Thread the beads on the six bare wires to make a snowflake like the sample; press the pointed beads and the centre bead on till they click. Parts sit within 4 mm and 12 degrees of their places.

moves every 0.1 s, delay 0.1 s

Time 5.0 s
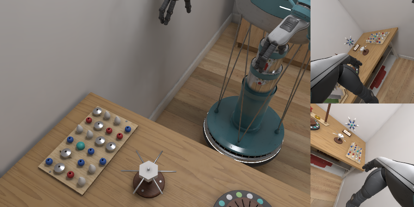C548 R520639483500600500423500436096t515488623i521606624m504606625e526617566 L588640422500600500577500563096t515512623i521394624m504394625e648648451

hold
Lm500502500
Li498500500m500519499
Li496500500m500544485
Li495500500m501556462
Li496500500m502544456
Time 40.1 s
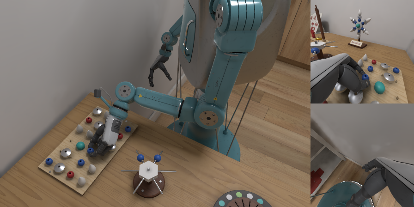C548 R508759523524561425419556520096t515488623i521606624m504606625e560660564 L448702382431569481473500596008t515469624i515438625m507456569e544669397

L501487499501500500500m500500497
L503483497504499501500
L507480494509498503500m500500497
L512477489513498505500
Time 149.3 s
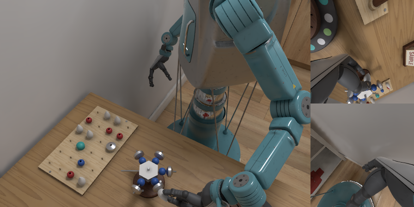C548 R508759523524561425419556520096t515488623i521606624m504606625e560660564 L510690337404508527491401495016t516475624i516433625m507457565e596650381

L506481509493500496500m500500506
L497472509488500494500t499500500m500500502
L490468511485500492500m500500502
L480472515484501491500m500500502
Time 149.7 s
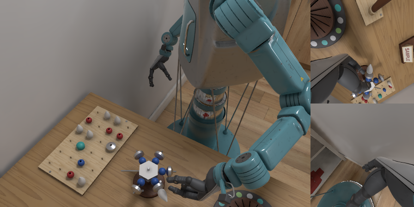C548 R508759523524561425419556520096t515488623i521606624m504606625e560660564 L511682342405518525484402508017t516476624i516432625m507457571e602646385

L471480518484501491500
L465487519484500491500m499500502
L463492519484500491500
L463496519483500491500
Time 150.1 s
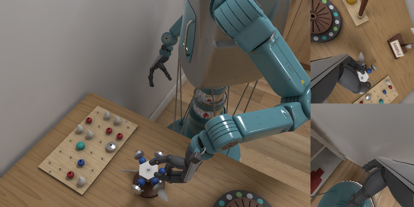C548 R508759523524561425419556520096t515488623i521606624m504606625e560660564 L497674350409538518470411534017t515476624i516432625m506457574e599646378

L463499518483500491500m500500501e461518480
L462501518483500491500e452525488
L462503518483500491500e444530499
L463505518483500491500e441531509
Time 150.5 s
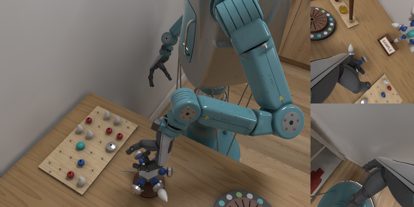C548 R508759523524561425419556520096t515488623i521606624m504606625e560660564 L481675358415552507459427555017t515476624i516432625m506457574e579656374

L463506518483500491500e442528516
L463507518483500491500e444523522
L463509518484500491500e447518528
L463512519484500491500e452514532
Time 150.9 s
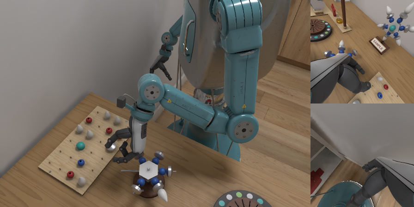C548 R508759523524561425419556520096t515488623i521606624m504606625e561660564 L466679366423563492451449571017t515476624i516432625m506457574e555666383

L464513519483500491500e456509533
L465515518483500491500e460503526
L466517517483500491500e462498518
L467519516483500491500e464496514
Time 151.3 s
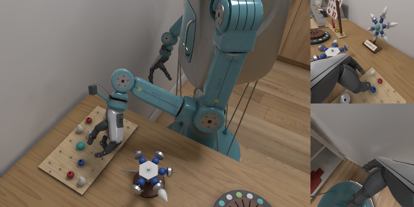C548 R508759523524561425419556520096t515488623i521606624m504606625e560660564 L451685373432569475446476580017t515476624i516432625m506457574e537668394

L470521515484500492500
L478521512487500493500
L486519508490500494500
L493512504
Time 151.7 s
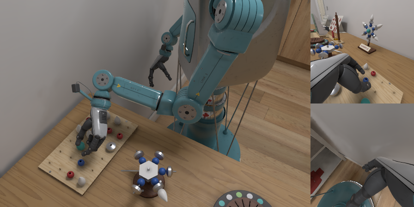C548 R508759523524561425419556520096t515488623i521606624m504606625e560660564 L441693378439569462444497583017t515476624i516432625m506457574e527666399

L498505501498501499500
hold
hold
L500500500
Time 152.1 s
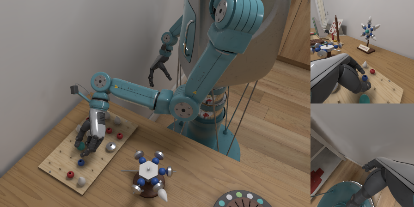C548 R508759523524561425419556520096t515488623i521606624m504606625e560660564 L440695378440569460445501583017t515476624i516432625m506457574e524665401

hold
hold
L502501495
L504503489
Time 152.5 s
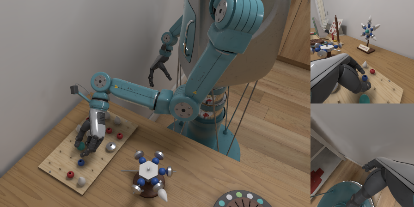C548 R508759523524561425419556520096t515488623i521606624m504606625e560660564 L441695378440569460445500583017t515476624i516432625m506457574e525665400

L504508487
L502511488
L500513491
L499513494
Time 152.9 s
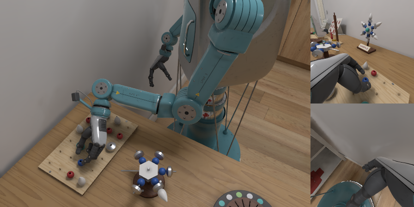C548 R508759523524561425419556520096t515488623i521606624m504606625e560660564 L442699373440569460445500583017t515476624i516432625m506457574e526666399

L498512497
L497510499
L498506499
hold
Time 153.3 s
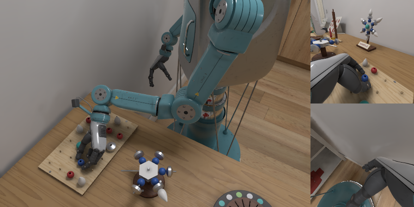C548 R508759523524561425419556520096t515488623i521606624m504606625e560660564 L441704372440569460445501583017t515476624i516432625m506457574e526665399

hold
hold
hold
hold
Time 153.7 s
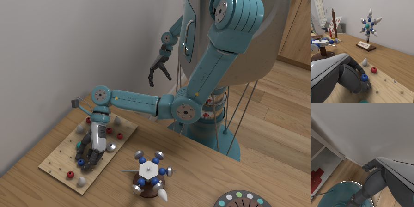C548 R508759523524561425419556520096t515488623i521606624m504606625e560660564 L441704372440569460445500583017t515476624i516432625m506457574e526665399

hold
hold
Lt500496500i499503500
Lt500495500i499504500
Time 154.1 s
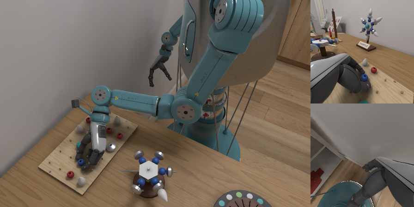C548 R508759523524561425419556520096t515488623i521606624m504606625e560660564 L441704372440569460445500583016t515475624i516432625m506457574e526665399

Lt500495500i500505500
Lt500495500i500505500
Lt500496500i501505500
Lt500501500i500501500
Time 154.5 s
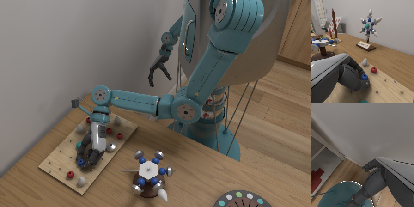C548 R508759523524561425419556520096t515488623i521606624m504606625e560660564 L441704372440569460445500583009t515470625i515436626m506457574e526665399

Lt500496499i500505499m500500499
Lt501491497i501509497m500500497
L500499500t501488496i502511496
L501498500m500500497
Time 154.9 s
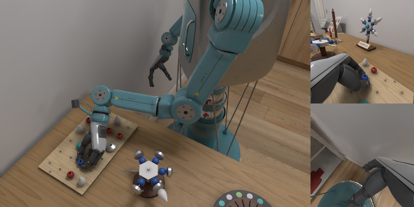C548 R508759523524561425419556520096t515488623i521606624m504606625e560660564 L441703372440569460445500584007t515469624i516438625m506457572e526665399

L501496500t501488497i502511497m500500497
L500494500i501511497m500500497
L500492500m500500497
L500489500501501499500m500500497e500498494
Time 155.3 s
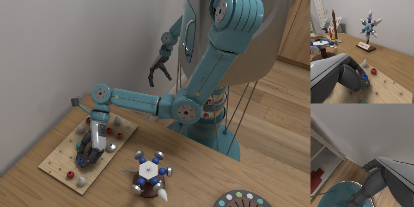C548 R508759523524561425419556520096t515488623i521606624m504606625e560660564 L441701372440569460445500584007t515469624i516438625m506456569e526665398

L500488499503502497500
L500488498506505494500m500500497
L502488497508508491500
L504488496509509489500m500500497
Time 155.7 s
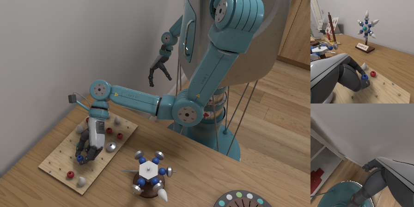C548 R508759523524561425419556520096t515488623i521606624m504606625e560660564 L441696371444577470451498587007t515469624i515438625m506456566e526665394

L505488494510510487500
L506489494510511487500
L507489493510511487500m500499499
L508491492511510487500
